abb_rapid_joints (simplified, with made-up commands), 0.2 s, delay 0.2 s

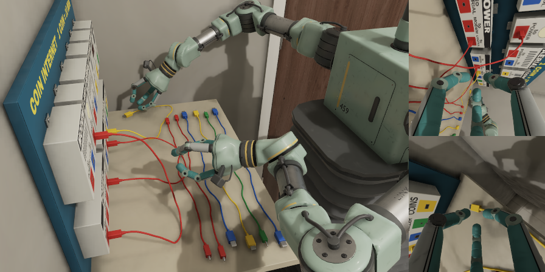R joints 99 73 -121 89 79 -29 -144, 601 -519 898, 71 2 -70, -70 -2 -71, 28, tips 0 -22 147, 18 11 146, -19 10 146. L joints 79 27 -97 132 26 -91 -34, 525 -36 1010, 84 -48 -26, 45 32 84, 30, tips 0 23 146, 20 -11 147, -20 -11 147. Torso joints 340. Base. Camera 617 566 1504, -19 -79 -58, -97 24 0
T_ROB_R: MoveAbsJ [99.3,73.0,-121.0,88.9,78.8,-28.8,-143.6], v10, fine, tool0;
T_ROB_R: g_MoveTo 27.5;
T_ROB_R: Set_thumb [0.0,-22.5,146.5];
T_ROB_R: Set_index [18.4,10.7,146.3];
T_ROB_R: Set_middle [-18.8,10.5,146.1];
T_ROB_L: MoveAbsJ [78.8,26.6,-97.4,131.8,26.1,-90.9,-34.3], v10, fine, tool0;
T_ROB_L: g_MoveTo 29.7;
T_ROB_L: Set_thumb [0.0,22.7,146.3];
T_ROB_L: Set_index [19.8,-11.4,146.9];
T_ROB_L: Set_middle [-19.9,-11.4,146.6];
Set_torso [339.5];
Set_base [0.0,0.0,0.0];

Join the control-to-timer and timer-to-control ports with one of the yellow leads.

T_ROB_R: MoveAbsJ [95.9,68.3,-121.5,81.8,84.8,-23.6,-151.4], v150, fine, tool0;
T_ROB_R: g_MoveTo 27.8;
T_ROB_R: Set_thumb [0.0,-22.3,146.0];
T_ROB_R: Set_index [18.8,10.8,146.4];
T_ROB_R: Set_middle [-19.1,10.5,146.2];
T_ROB_L: MoveAbsJ [78.8,26.6,-97.5,131.7,26.1,-90.8,-34.4], v10, fine, tool0;
T_ROB_L: g_MoveTo 29.9;
T_ROB_L: Set_thumb [0.0,22.1,146.3];
T_ROB_L: Set_index [20.0,-11.3,146.9];
T_ROB_L: Set_middle [-20.1,-11.6,146.6];
